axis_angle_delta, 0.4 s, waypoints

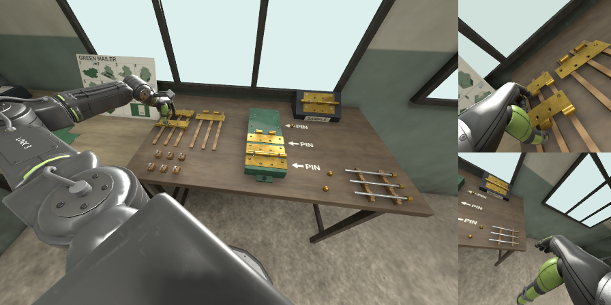R 395 -313 1118, 0 0 -100, 100 0 0, 96, tips 15 -12 123, 21 106 124, 4 106 125, -13 107 122, -28 104 102. L 383 623 869, -1 -2 -100, -87 -50 2, 49, tips 16 -3 125, 15 -91 126, 6 -44 74, -10 -40 66, -22 -39 60. Base. Head 37 50. Camera 82 47 1318, 51 39 -77, 60 -80 0

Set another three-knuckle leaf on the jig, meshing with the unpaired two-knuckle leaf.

right position: 0.0 0.0 0.0; rotation: 0.80 0.60 0.07 0.1
left position: 0.1 0.1 -3.5; rotation: -0.20 -0.05 -0.98 0.3; gripper: 4.9; index: 0.0 0.0 0.0; middle: 0.0 0.0 -0.1; ring: 0.0 0.0 0.0; little: 0.0 0.0 0.0
base: 0.0 0.0 0.0
